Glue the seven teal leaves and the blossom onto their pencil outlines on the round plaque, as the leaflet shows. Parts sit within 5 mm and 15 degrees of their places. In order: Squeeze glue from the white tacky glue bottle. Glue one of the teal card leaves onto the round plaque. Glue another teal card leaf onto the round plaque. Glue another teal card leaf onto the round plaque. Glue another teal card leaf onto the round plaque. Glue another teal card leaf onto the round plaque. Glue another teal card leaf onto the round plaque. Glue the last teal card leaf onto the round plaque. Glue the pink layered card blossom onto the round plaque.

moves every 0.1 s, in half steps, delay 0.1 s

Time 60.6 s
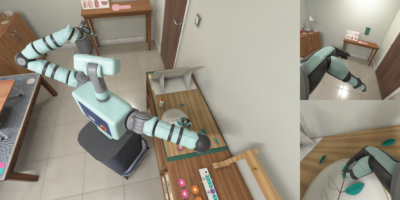C556 R573755375478551583596525511007t513525604i513553605m505537562e561665300 L407631477562557554566500425081t513510603i518411604m503411605e331630406

R506492522502538501500
R507490525502538501500
R507488525500538500500
R505488523498538499500
R503488524497538500500
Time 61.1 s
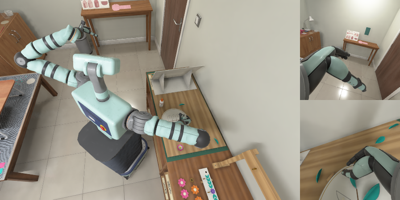C556 R576753382507550586594526477007t513525604i513553605m505537562e563668307 L407632477562557554566500425081t513510603i518411604m503411605e331630406

R503488524497538500500
R501488526497536500500
R501486526496536502500e509520553
R499486526494538501500
R499488526494538501500
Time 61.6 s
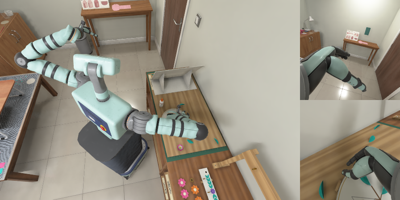C556 R578751389538555575578526442007t513525604i513553605m505537562e566675321 L407632477562557554566500425081t513510603i518411604m503411605e332631406

R497486528495538504500
R495488528495538504500
R495490528492536504500
R493492527493536507500
R489492529493536507500
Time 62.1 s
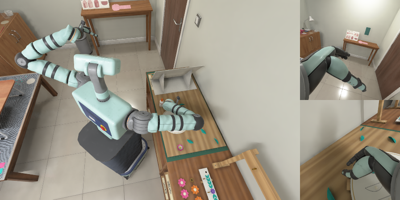C556 R577749395556561556555524420007t513525604i513553605m505537562e566680333 L407632477562557554566500425081t513510603i518411604m503411605e332631406

R488494531493536507500
R487496532494536508500
R484500533493536510500
R479504536495536511500
R476506540495534511500
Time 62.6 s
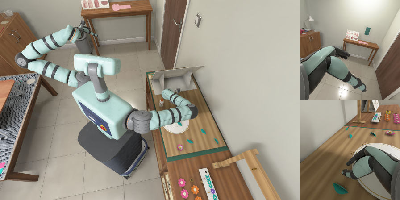C556 R574749404566569531522521405007t513525604i513553605m505537562e562682352 L407632478562557554566500425081t513510603i518411604m503411605e332631406

R475510541495532511500
R476512540497526510500
R485508524500514507500
R495500507500504503500
hold
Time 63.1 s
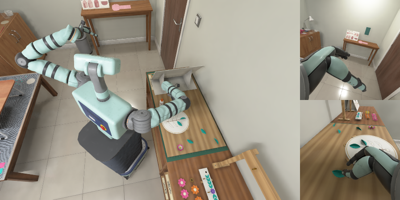C556 R569752412565575513499519402007t513525604i513553605m505537562e555684368 L407632478562557554566500425081t513510603i518411604m503411605e332631406

hold
hold
hold
R500498497
hold
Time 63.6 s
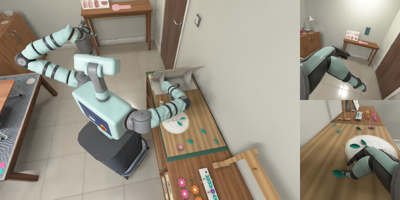C556 R569752412565575514499519402007t513525604i513553605m505537562e555684368 L407632478562557554566500425081t513510603i518411604m503411605e332631406

hold
R514514498
R524530500
R523532502
R520528500
R514520500
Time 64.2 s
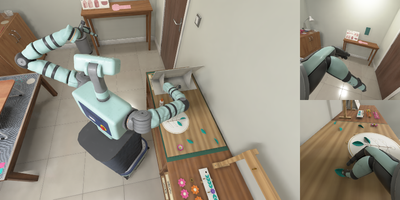C556 R573758413565575513499518402007t513525604i513553605m505537562e554689368 L407632478562557554566500425081t513510603i518411604m503411605e332631406

R510512500500498500500
R504504498
R500500497
Ri500501500
Rt500502500i500498500
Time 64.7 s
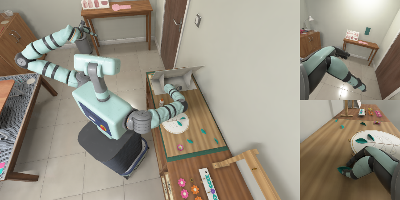C556 R575761413565575514499518402006t513525604i513552605m505537562e553692368 L407632478562557554566500425081t513510603i518411604m503411605e332631406

Rt500504500i500496500
Rt500505500
Rt500504500i500496500
Rt500504500i501496500
Rt500504500i501496500
Rt500504500i501496500
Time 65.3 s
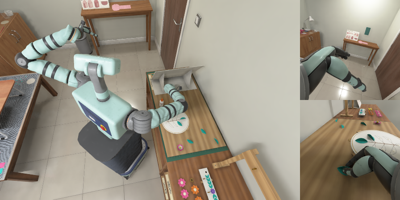C556 R575761413565575514499518402000t513531604i514547605m505537562e553692368 L407632478562557554566500425081t513510603i518411604m503411605e332631406

Rt500504500i500496500
Rt500501499i500498499
Rt500505498i500495498m500500498
Ri501496498m500500497
Rt501509498i501496499
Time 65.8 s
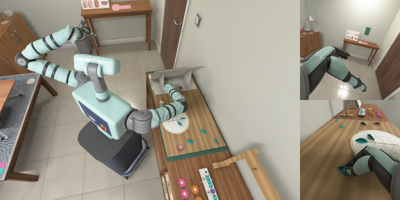C556 R575761413565575514499518402000t513532605i514542605m505537562e553692368 L407632478562557554566500425081t513510603i518411604m503411605e332631406

Rm500500497
hold
hold
R500482493501496498500i500494498m500500498
R499468487503488500500
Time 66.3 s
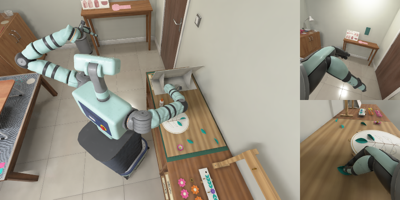C556 R575761413565575514499518402000t513534605i514543606m505537558e553692368 L407632478562557554566500425081t513510603i518411604m503411605e332631406

R500472480504478501500
R500480473506470499500
R498486472506468499500
R495488472504468501500
R495490472504466501500
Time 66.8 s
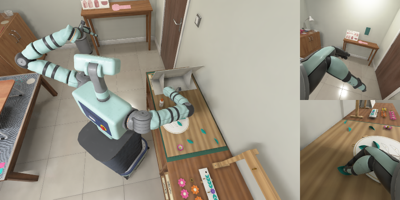C556 R575755408559573533524523406000t513534605i514543605m506537556e561686353 L407632477562557554566500425081t513510603i518411604m503411605e331631406

R496492475503466500500
R494494474502466501500
R493494473502466501500
R489496470500466500500
R488498469498466499500
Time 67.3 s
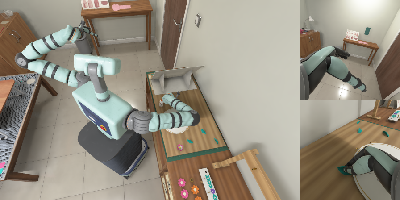C556 R573754402546573551551525418000t513534605i514543605m506537556e565684341 L407632478562557554566500425081t513510603i518411604m503411605e332631406

R486500465498468499500
R482500463498468499500
R480502459497466498500
R475504455495466497500
R473504456496470495500
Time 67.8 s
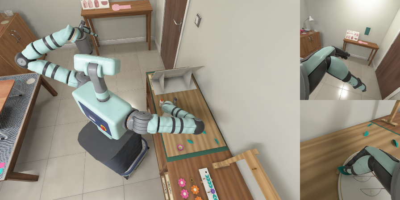C556 R568754393529573561575523437000t513534605i514543605m506537556e566680326 L407632478562557554566500425081t513510603i518411604m503411605e332631406

R472504460496476495500
R481500474497486498500
hold
hold
hold
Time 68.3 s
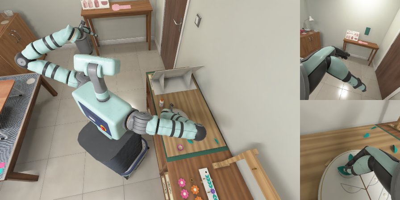C556 R562755385520575564585519451000t513534605i514543605m506537556e565679319 L407632477562557554566500425081t513510603i518411604m503411605e332631406

hold
R498510499501500498500
R498522499500500497500
R498522499
R498514499498498499500t501505498i501496498
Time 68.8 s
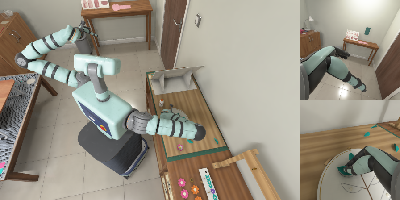C556 R562758385521575563586518451000t513534605i514543605m506537556e565681320 L407632477562557554566500425081t513510603i518411604m503411605e332631406

R498506499t500502500i500499500
Rt500499500i500501500
Rt500499500i500502501
Rt500499499i500503500
Rt500498499i499504500
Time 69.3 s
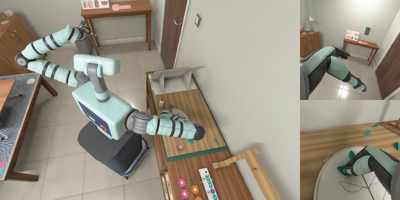C556 R562761385520575563586517452000t513532605i514544606m506537556e565682320 L407632477562557554566500425081t513510603i518411604m503411605e332631406

Rt500495500i499508500m500500501
Rt500492500i498511500m500500503
Rt500495500i498512499m500500504
R500498497i498511500m500500504
Rm500499503
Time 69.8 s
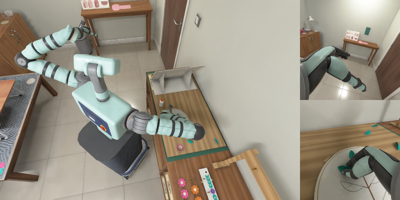C556 R562761385521575563586517452006t513525605i513552604m506537559e565683320 L407632478562557554566500425081t513510603i518411604m503411605e332631406

Ri499507501m500500502
hold
Ri499505502
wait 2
R500476490
R500458483501504498500
R498464489503514495500i500498500
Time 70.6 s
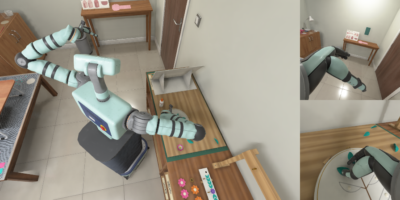C556 R562757384521575563586517451010t513525604i512558606m506537562e565681319 L407632478562557554566500425081t513510603i518411604m503411605e332631406

R492478497506526492500i501495500
R489486502509532491500
R490492500509534491500
R491494499510534493500
R490494497512534494500
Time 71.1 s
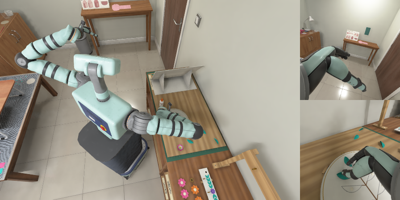C556 R561753383544568559569516430007t513525604i513554606m506537562e564688324 L407632478562557554566500425081t513510603i518411604m503411605e332631406

R490494497513534495500
R491494499512532497500
R496496499507518497500
R500498500503506500500
hold
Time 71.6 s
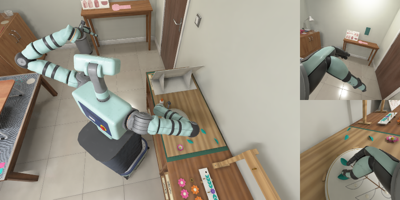C556 R560752383558562553553521418007t513525604i513553606m506537562e563693328 L407632478562557554566500425081t513510603i518411604m503411605e332631406

R500496497
R498496499501500498500
R499496504506504499500
R501494516522512501500
R503488530543524501500e494516501
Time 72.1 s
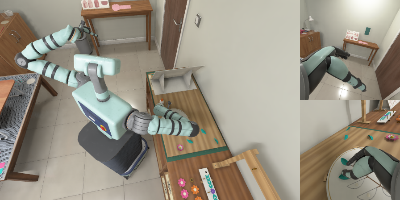C556 R560751384560558555550527417007t513525604i513553606m506537562e563694329 L407632478562557554566500425081t513510603i518411604m503411605e332631406

R507482542564538504500e488530499
R512476548584554506500e484540498
R521472550602568509500e481546496
R532470545614580513500e474552491
R546470533624592515500e469558485
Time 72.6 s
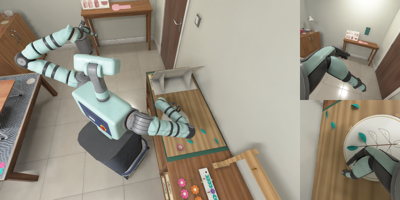C556 R565745396584523549510582444007t513525604i513553606m506537562e559702329 L407632478562557554566500425081t513510603i518411604m503411605e332631406

R559474513630604517500e465560480
R572480492630612517500e461560475
R581490469627616515500e457558471
R588502445621618510500e454554465
R592510423611616506500e452548461
